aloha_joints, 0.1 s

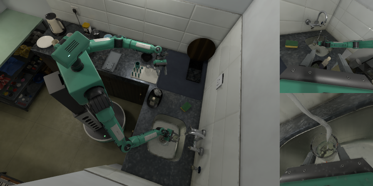R joints 0 41 -12 69 -21 -36 -82, 551 -684 789, 60 -60 -54, -78 -60 -20, 59. L joints 71 6 -72 59 -48 64 -58, 647 -176 1173, -32 -88 -34, -93 22 30, 68. Torso joints 803. Base. Camera 104 -646 2223, 24 35 -91, 86 -50 4
[1.235, 0.113, -1.255, 1.025, -0.845, 1.118, -1.014, 0.62, 0.002, 0.721, -0.201, 1.213, -0.374, -0.626, -1.426, 0.53, 0.803, 0.000, 0.000, 0.000]

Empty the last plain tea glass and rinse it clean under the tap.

[1.235, 0.114, -1.255, 1.027, -0.845, 1.117, -1.013, 0.62, -0.008, 0.721, -0.198, 1.228, -0.376, -0.635, -1.423, 0.44, 0.803, 0.000, 0.000, 0.000]
